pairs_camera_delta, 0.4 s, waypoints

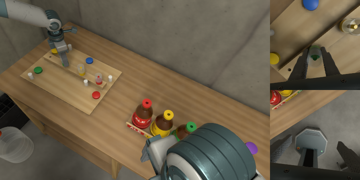R 52 222 415, -10 55 83, 37 80 -48, 128. L -382 -155 999, -10 55 83, 51 75 -43, 34. Base. Camera 848, 10 -54 -83

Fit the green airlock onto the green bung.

R: position x=+0 y=+0 z=+0 | L: position x=+4 y=-23 z=-35 rotation rx=+0.0 ry=+0.0 rz=+0.0 grip=-10 | base forward=+0 left=+0 turn_left=+0.0
